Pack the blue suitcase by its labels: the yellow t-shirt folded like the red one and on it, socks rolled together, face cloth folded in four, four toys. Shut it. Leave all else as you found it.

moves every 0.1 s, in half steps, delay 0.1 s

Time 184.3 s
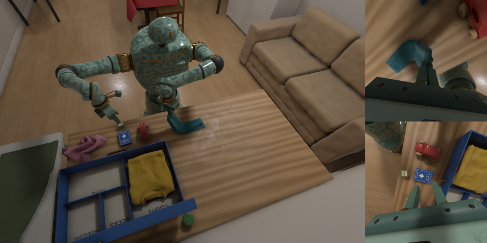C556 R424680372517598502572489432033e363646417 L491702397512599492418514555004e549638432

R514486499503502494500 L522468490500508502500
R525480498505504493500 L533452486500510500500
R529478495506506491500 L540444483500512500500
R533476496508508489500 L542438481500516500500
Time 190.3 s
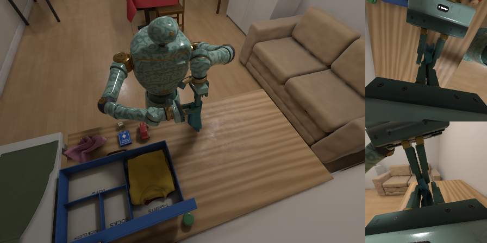C556 R527658380595500530529483406026e409675391 L524655379504599483470517594004e563629441

hold
hold
hold
R500498502500500500486
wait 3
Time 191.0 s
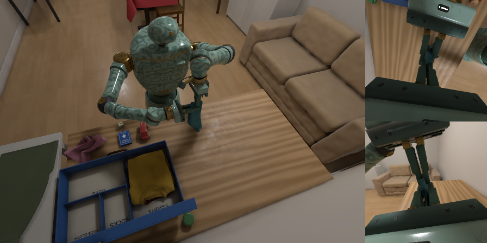C556 R526658380595500530529483406012e409675391 L524655379504599483470517594004e563629441

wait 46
R500500502500500500494
R500500502500500500494
hold
R500498502
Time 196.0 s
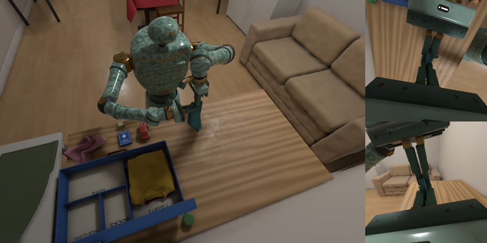C556 R526658380595500530529483406005e409675391 L524655379504599484470517594004e563629441

hold
hold
hold
hold
hold
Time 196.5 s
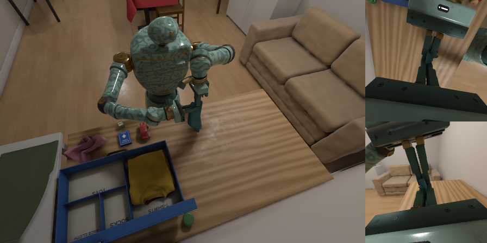C556 R526658380595500530529483406005e409675391 L524655379504599484470517594004e563629441

hold
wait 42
R500498502500500500504
hold
R500498502500500500495
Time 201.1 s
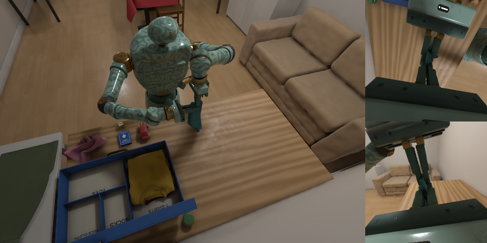C556 R527658380595500530529483406008e409675391 L524655379504599484470517594004e563629441

hold
hold
hold
hold
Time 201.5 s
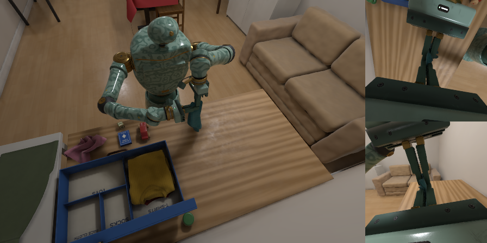C556 R527658380595500530529483406004e409675391 L524655379504599484470517594004e563629441

hold
hold
hold
L500498502500500498510
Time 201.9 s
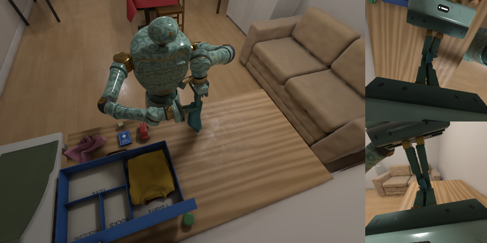C556 R527658380595500530529483406004e409675391 L524655379504599483470517594004e563629441

L500498502500500498518
R500500502500500500490 L500496502
R500500502502500502500 L502492502498502502506
R500500502515500505500 L513486504494502511500
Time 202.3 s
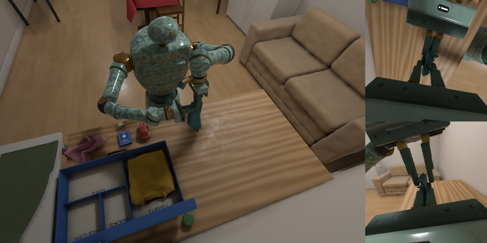C556 R527658380595500530529483406004e409675391 L524655379505599484471517594028e562629441

R500498502529500507500 L529482509490502521505
R502498502533500510500 L540478513489502525500
R500498502533500510500 L544478514491502527503
R498498502535502510500 L536486513491504525500
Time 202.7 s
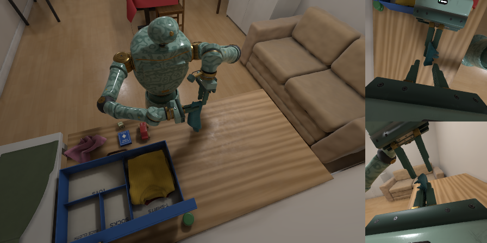C556 R527658380595500530530500405004e409673391 L530652381493597478470519593033e571631445

R500498500537502511500 L527494509494504523500
R500496500535500508500 L519498508496502524500e538534513
R498498500535500508500 L517498507498502524504e533534510
R500498500535500510500 L517500507498502522500e530532512
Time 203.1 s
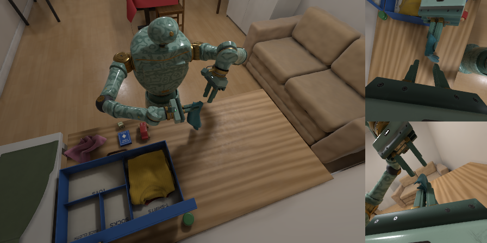C556 R527658380596500529528530409004e408671391 L536650383474592472468519593040e582637449

R499494504535500510500 L515498507496504522500e528532511
R499498504535500510500 L513500506496502522500
R500498500535500508500 L511502504498502522503
R500496500535500508500 L511498504498504522500
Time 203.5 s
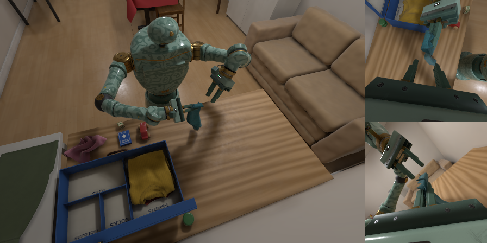C556 R527658380596500529525552418004e407669391 L540650384461587471467516593040e588644452

R499494504535500510500e498480502 L511498506496504524500
R498496502535500510500 L511500506496502524500
R500496502535500510500 L509500506498502522504
R500498502535500510500 L508500503498502522500
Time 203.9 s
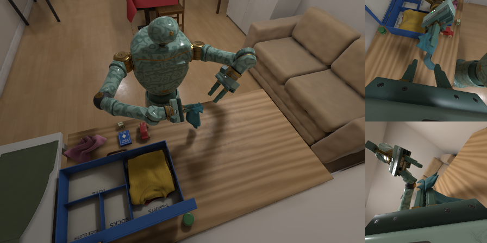C556 R526657380596500529519575436004e407666391 L542650385444577469466513593047e593651455

R500494502535500508500 L508498503496504522500
R500494502535500508500 L509498506496504522500
R500496502535500510500 L509500506498502522503
R500496502535500510500 L509500504498502522500
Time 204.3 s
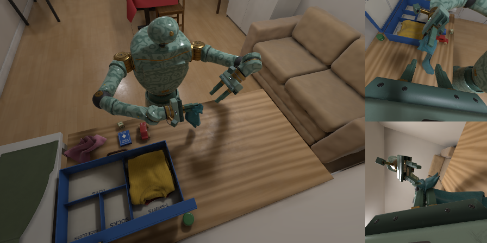C556 R527656380596500529513590458004e407664391 L544650386432567469467510594050e596657457

R500496500535500510500 L509498504496502522500
R500496502535500510500 L507498505496502520500
R500498502535500510500 L509500506497502518500
R500496502535500508500 L508500503497502516500
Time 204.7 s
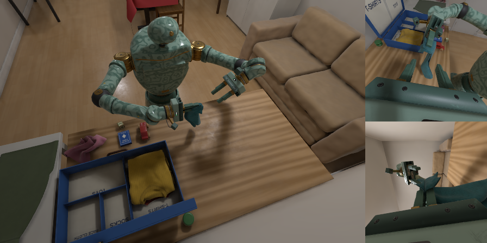C556 R527656380596500529505598482004e407661391 L546650386423555469467507594050e599663460

R500496502535500508500 L508502503499502516503
R500496502535500510500e500480502 L508500503499502516500
R498496502535500510500 L509500504498502514500
R500496502535500510500 L509500506498502514500
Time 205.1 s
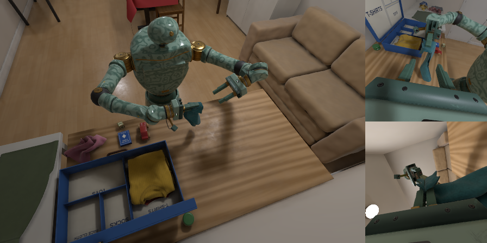C556 R527656380596500529498600508004e407658391 L548650387416545469468505594053e600667462

R500496502535500510500 L507502505497502516503
R500496502535500510500 L508502503497502516500
R500498502535500510500 L508502503497502516500
R498496502535500508500 L506502503497502516500e498530502
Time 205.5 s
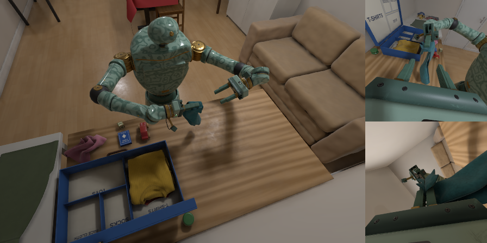C556 R527655380596500529490594533004e407655392 L550651387412535469468503595056e601672463

R500496502535500508500 L506502503497502516500
R500496502535500510500 L506502503498502514500e494532499
R500496502535500510500 L508502503498502514503
R498496502535500510500 L506504503499502516500e494532501
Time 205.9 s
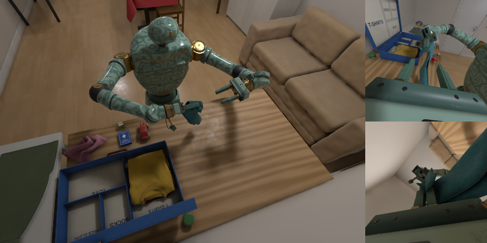C556 R527655380596500529483581555004e407653392 L552651388408525470469502595056e600678464

R500498502533500510500 L504504503499502516500
R500498500527500507500 L502502502498502512500e492528499
R500498500517500505500 L501500504499500508500
R500498502510500502500 L500500502499500504500
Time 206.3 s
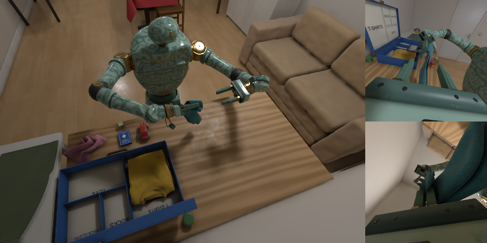C556 R527655380596500530478566572004e408650393 L553652388406515471470500596059e599684464

L500498502
R498498502500500500500
hold
hold
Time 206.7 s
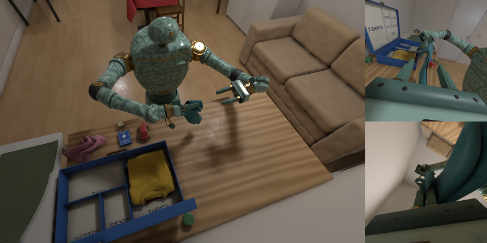C556 R526654380596500530477564573004e408650393 L553652388405514471470500596059e599685464

hold
hold
hold
hold
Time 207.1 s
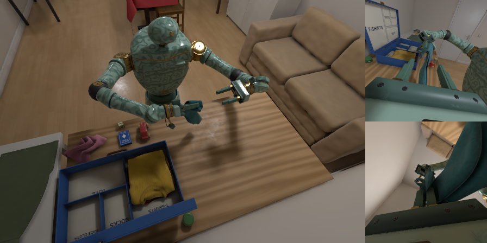C556 R526654380596500530477565573004e408650393 L553652388405514471470500596059e599685464

hold
hold
R500498502508502503500 L500498502492502499500e488514490
R500498502517502507500 L500498502483502495500e480524484
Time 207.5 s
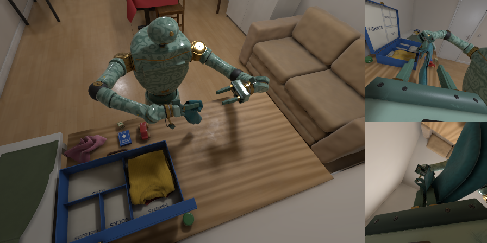C556 R526654380596500529477564573004e408650393 L553652388405514471470501596059e599685464

R500498502527502509500 L498502500473502493500
R500500502532502512500 L498500500467502492500
R500500502534504512500 L498500502465504492500
R500498502534504512500 L498500502463504491500
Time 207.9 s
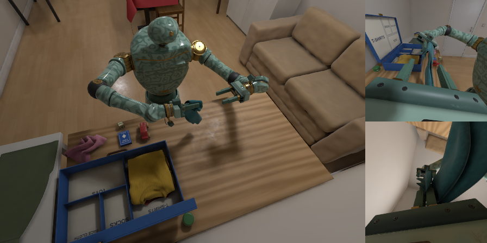C556 R527655380596502528474546585004e408647393 L553652388406513469473522594059e596690461

R500498502536504513500e504468509 L498500502463504491500
R500498502536504515500 L498500502463504491500
R500498502534502514500 L500498502463504491500
R500496502534502512500 L498498502465504492500
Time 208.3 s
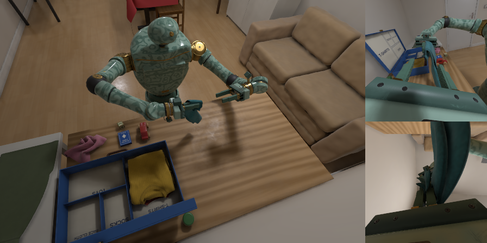C556 R527654380596505526474520594004e408641395 L553653388406511469478548585059e594693460

R500498502534504512500 L498500500465504492500
R500500502536504513500 L498500502463504491500
R500498502534504512500 L498500502463502491500
R500498502534502512500 L500498502465502492500
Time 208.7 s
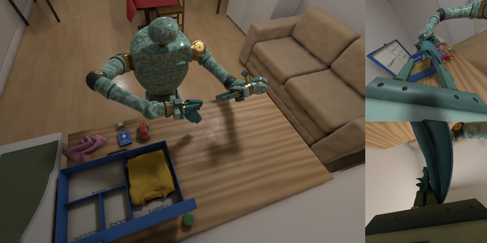C556 R527654380596508525475493597004e409637397 L552653388406509469484570569059e591696458

R498498502534502514500 L498500502465504492500
R498498502534504514500 L498500502465504492500
R500498502534504512500 L498500502465504492500
R500498502536504513500 L498498502463504491500
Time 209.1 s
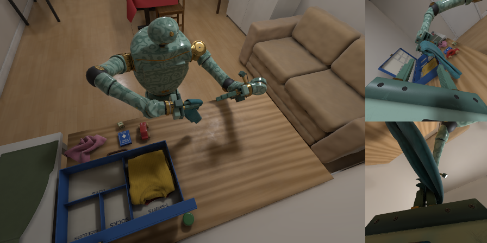C556 R526654380596512526479466592004e411632399 L552653388405507468490587549059e588698456

R500498500534504512500 L498498500463504491500
R500498502534504512500 L498500500465504492500
R500498502534502514500e508492503 L498500502465504492500
R500500502536502515500 L500500502463502491500
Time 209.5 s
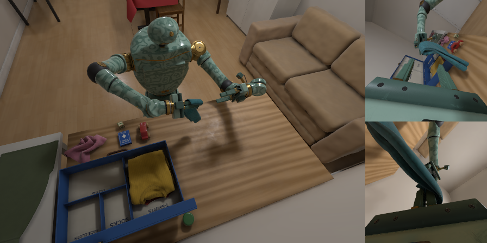C556 R526654380595514526486442581004e413628400 L552653388405506470498597525059e585700454

R500500502536504513500e502502498 L498500502463502491500
R500500500534504512500 L498500502467504492500
R498498500527504509500e500500500 L498498500473504493500
R500496502517502507500e498504498 L500496502480502496500
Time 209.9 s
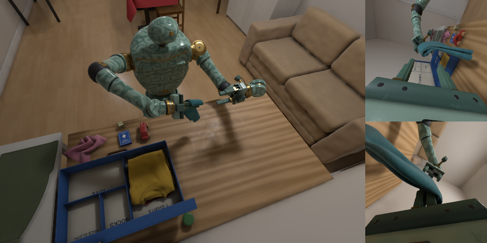C556 R526655380594517528495423564004e414628401 L552654388405504470504600499059e581701452

R499498504509500504500 L500498502490500498500
hold
hold
hold
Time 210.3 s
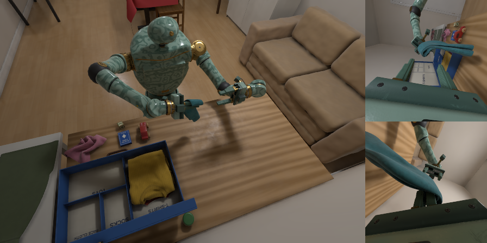C556 R526654380594518529497419559004e414629400 L552654388405504470506600493059e580702451

hold
hold
hold
hold
hold
